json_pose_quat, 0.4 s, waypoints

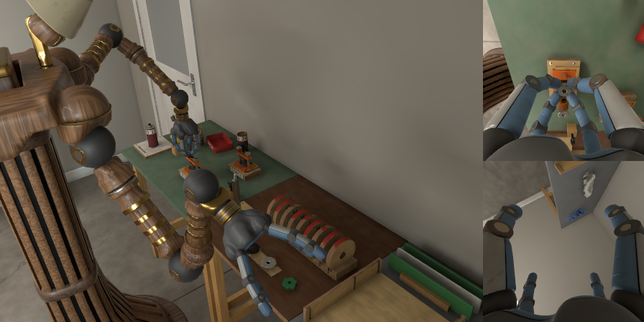R 369 -832 431, 37 -73 -57, 39 -44 81, 195, tips 0 -110 179, 109 0 179, 0 109 179, -109 0 179. L 543 363 131, 0 1 -100, 60 80 0, 23, tips 0 23 178, 21 1 178, 0 -19 178, -21 1 178. Base. Camera 14 -1404 1131, 36 78 -51, 89 -46 -7
{"right": {"position": [0.369, -0.832, 0.431], "rotation": [0.457, 0.845, 0.269, 0.071], "gripper": 0.195, "thumb": [0.000, -0.110, 0.179], "index": [0.109, 0.000, 0.179], "middle": [0.000, 0.109, 0.179], "ring": [-0.109, 0.000, 0.179]}, "left": {"position": [0.543, 0.363, 0.131], "rotation": [0.001, -0.315, -0.949, -0.003], "gripper": 0.023, "thumb": [0.000, 0.023, 0.178], "index": [0.021, 0.001, 0.178], "middle": [0.000, -0.019, 0.178], "ring": [-0.021, 0.001, 0.178]}, "base": [0.000, 0.000, 0.000]}

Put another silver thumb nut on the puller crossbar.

{"right": {"position": [0.369, -0.833, 0.431]}, "left": {"position": [0.543, 0.364, 0.132], "rotation": [0.003, -0.637, -0.771, -0.002], "gripper": 0.008, "thumb": [-0.001, 0.014, 0.174], "index": [0.011, 0.001, 0.173], "middle": [0.001, -0.009, 0.173], "ring": [-0.010, -0.001, 0.172]}}
